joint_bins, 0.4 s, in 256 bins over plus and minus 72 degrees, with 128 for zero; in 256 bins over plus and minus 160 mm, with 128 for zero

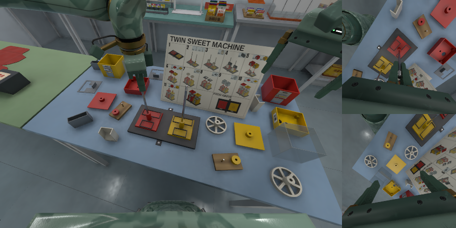R joints 130 62 -92 116 -116 132 -124, 419 -289 303, -1 1 -100, 75 67 0, 110. L joints 132 23 -115 99 -90 90 142, 494 96 215, -1 1 -100, 98 22 0, 7. Torso joints 249. Base. Head 0 54. Camera 177 -1 494, 59 0 -81, 0 -100 0

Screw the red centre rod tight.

128 128 128 128 128 128 128 255 127 128 129 128 127 129 45 0 128 128 128 128 128 128
